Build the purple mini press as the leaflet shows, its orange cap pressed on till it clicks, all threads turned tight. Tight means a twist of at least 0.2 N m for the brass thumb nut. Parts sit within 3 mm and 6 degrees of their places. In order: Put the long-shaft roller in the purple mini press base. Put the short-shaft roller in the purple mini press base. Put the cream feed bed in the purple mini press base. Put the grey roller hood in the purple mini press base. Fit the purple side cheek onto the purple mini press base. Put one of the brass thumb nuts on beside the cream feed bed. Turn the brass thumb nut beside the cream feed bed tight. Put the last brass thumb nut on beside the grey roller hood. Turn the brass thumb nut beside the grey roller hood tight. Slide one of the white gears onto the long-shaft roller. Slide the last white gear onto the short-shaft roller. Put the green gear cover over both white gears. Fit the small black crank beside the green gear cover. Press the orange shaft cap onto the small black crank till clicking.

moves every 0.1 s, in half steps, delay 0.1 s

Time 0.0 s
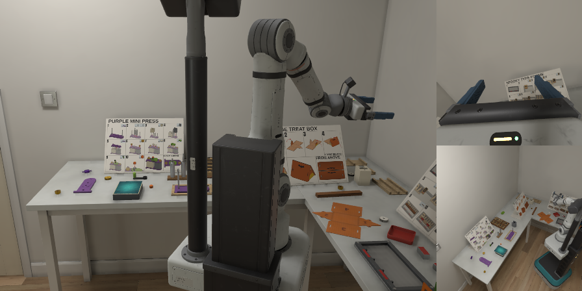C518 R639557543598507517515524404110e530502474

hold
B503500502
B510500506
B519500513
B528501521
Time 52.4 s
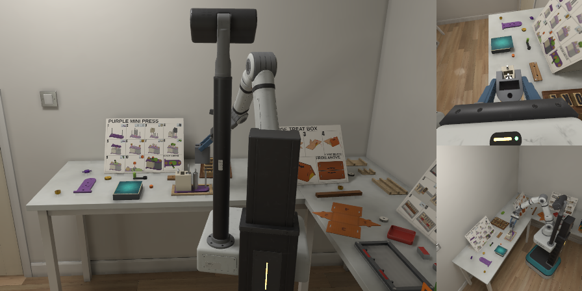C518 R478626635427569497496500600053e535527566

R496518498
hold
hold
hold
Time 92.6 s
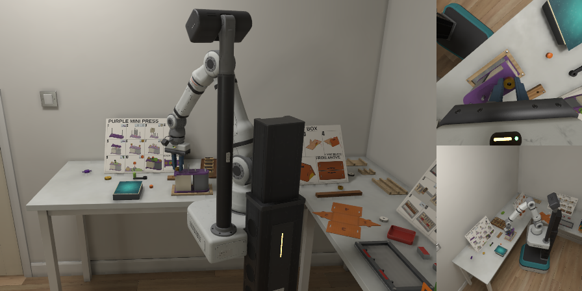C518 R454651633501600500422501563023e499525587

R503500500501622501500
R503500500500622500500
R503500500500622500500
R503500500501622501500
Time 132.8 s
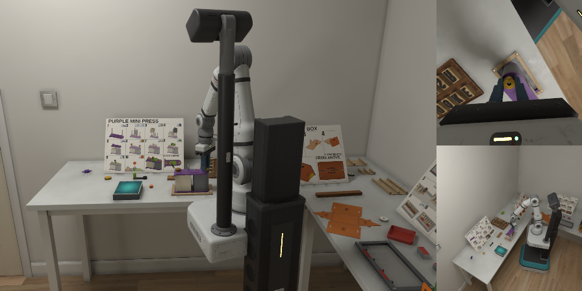C518 R486651634501600500454500411023e514521581

hold
hold
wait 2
R500500500501548501500
R500500500501596501500
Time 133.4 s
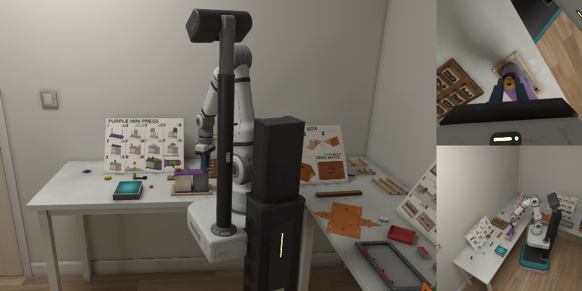C518 R486651634501600500444500417023e514521581

R500500500501618501500
R500500500500620500500
R500500500500622500500
R500500500501620501500
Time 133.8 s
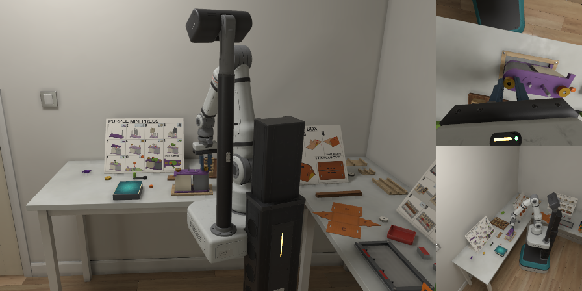C518 R486651634501600500400501500023e514521581

R500500500500620500500
R500500500500620500500
R500500500503622500500
R500500500500622500500
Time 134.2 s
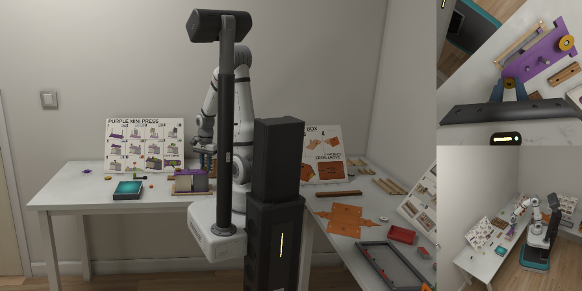C518 R486651634501600500427501569023e514521581

R500500500500620500500
R500500500500620500500
R500500500500620500500
R500500500500622500500
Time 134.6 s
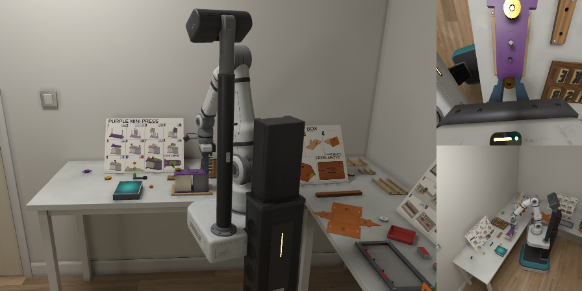C518 R486651634501600499505501600023e514521582

R499500499500622500500
R499500499501614499500
R500500500500572500500
R500500500500528500500
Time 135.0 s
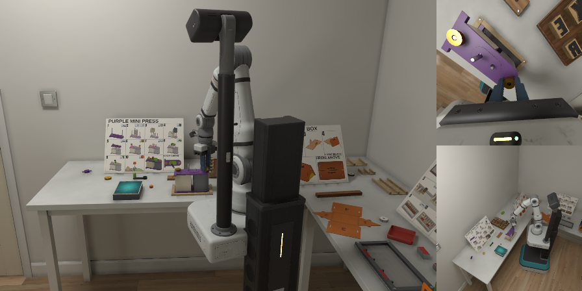C518 R486651634501600499571500570023e514521582

hold
hold
R500500500500500500510
hold
hold
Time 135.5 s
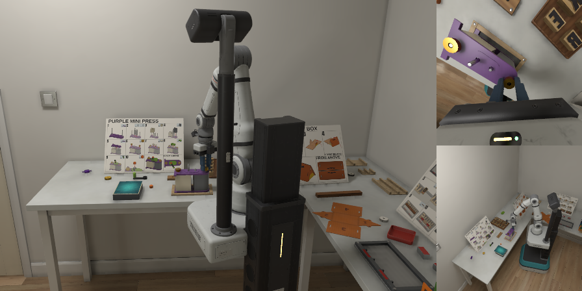C518 R486651634501600499573500569025e514521582

hold
R500500500500492500500
R500500500500452500500
R500500500500406500500
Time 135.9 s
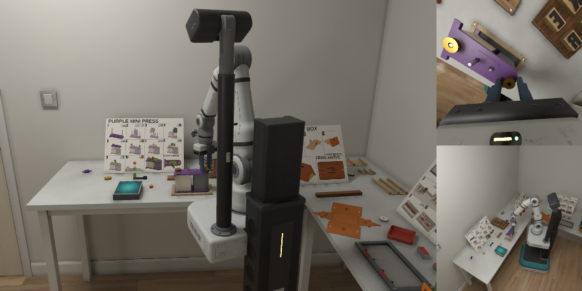C518 R486651634501600499569500573033e514521582

R500500500500382500500
R500500500500376500500
R500498500500376500500
R500498500500376500500
